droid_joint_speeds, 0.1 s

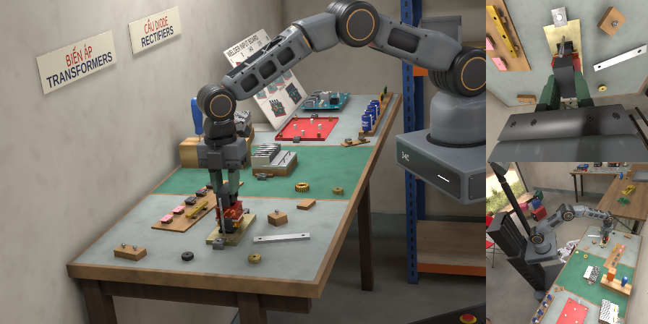R joints -2 55 62 0 63 -53, 654 26 109, 0 0 -100, -82 57 0, 27. Torso joints 501. Base. Camera 948 1360 644, -23 -91 -33, -95 28 -10

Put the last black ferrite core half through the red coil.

[-0.01, 0.04, -0.02, -0.04, 0.00, 0.03, 0.81, 0.000, 0.000, 0.000, 0.00]
